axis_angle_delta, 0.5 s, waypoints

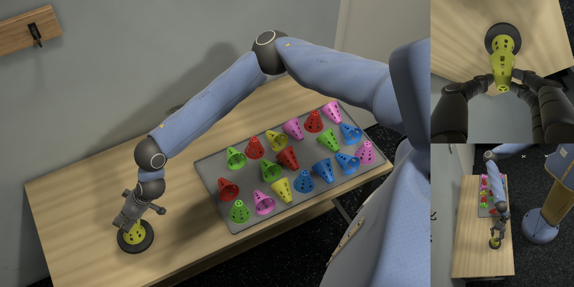R 823 68 165, 48 13 -87, -24 97 1, 30, tips 0 -27 176, 15 27 178, -15 23 178. Base. Camera 56 487 1570, 39 -45 -80, -82 -57 -8

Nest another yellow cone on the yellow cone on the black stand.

position: -0.1 -0.1 -6.1; rotation: -0.60 -0.78 0.16 0.2; gripper: 1.5; thumb: 0.0 0.9 -0.3; index: 0.0 -0.7 -0.2; middle: 0.0 -0.7 -0.2
base: 0.0 0.0 0.0
